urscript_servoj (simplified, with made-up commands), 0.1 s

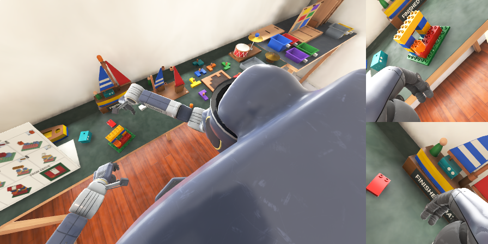R joints 31 35 -54 74 18 -59 18, 605 -162 94, 2 2 -100, 99 10 3, 42, tips 15 18 124, 24 76 125, 6 75 126, -10 40 66, -22 39 59. L joints 67 48 -129 107 7 -49 53, 379 98 45, 0 0 -100, -91 42 0, 42, tips 15 -18 124, 24 -75 125, 6 -76 125, -10 -41 66, -21 -39 60. Torso joints 631. Base. Camera 79 -49 725, 34 -37 -87, -73 -68 0
right: servoj([0.5334, 0.6174, -0.9436, 1.2966, 0.3079, -1.0256, 0.3173])
right: rq_move(142)
right: set_thumb([0.015, 0.018, 0.124])
right: set_index([0.024, 0.076, 0.125])
right: set_middle([0.006, 0.075, 0.126])
right: set_ring([-0.010, 0.040, 0.066])
right: set_little([-0.022, 0.039, 0.059])
left: servoj([1.1619, 0.8351, -2.2452, 1.8739, 0.1183, -0.8623, 0.9188])
left: rq_move(143)
left: set_thumb([0.015, -0.018, 0.124])
left: set_index([0.024, -0.075, 0.125])
left: set_middle([0.006, -0.076, 0.125])
left: set_ring([-0.010, -0.041, 0.066])
left: set_little([-0.021, -0.039, 0.060])
set_torso([0.631])
set_base([0.000, 0.000, 0.0000])

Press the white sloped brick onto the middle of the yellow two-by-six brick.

right: servoj([0.5639, 0.6415, -0.9164, 1.2115, 0.2989, -0.9812, 0.3275])
right: set_thumb([0.015, 0.017, 0.124])
right: set_little([-0.021, 0.039, 0.059])
left: servoj([1.1624, 0.8335, -2.2467, 1.8709, 0.1163, -0.8600, 0.9193])
left: rq_move(142)
left: set_index([0.023, -0.075, 0.125])
left: set_little([-0.022, -0.039, 0.059])
